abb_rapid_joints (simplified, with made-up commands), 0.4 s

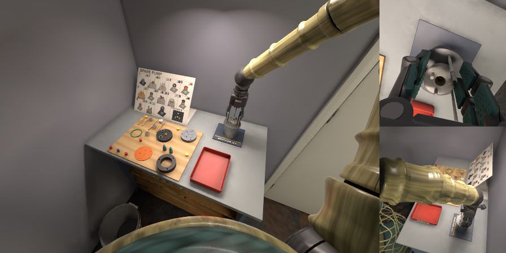R joints 147 30 3 109 -40 -43 49, 688 -401 1012, 1 0 -100, -53 -85 -1, 51. Torso joints 668. Base. Head -13 43. Camera 131 -19 1522, 71 -16 -68, -23 -97 0
MoveAbsJ [147.1,30.0,2.7,108.7,-40.5,-42.8,48.9], v10, fine, tool0;
g_MoveTo 50.8;
Set_torso [667.8];
Set_base [0.0,0.0,0.0];
Set_head [-13.0,42.9];

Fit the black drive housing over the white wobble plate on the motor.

MoveAbsJ [147.4,30.0,2.7,108.8,-40.4,-43.0,48.8], v10, fine, tool0;
g_MoveTo 65.8;
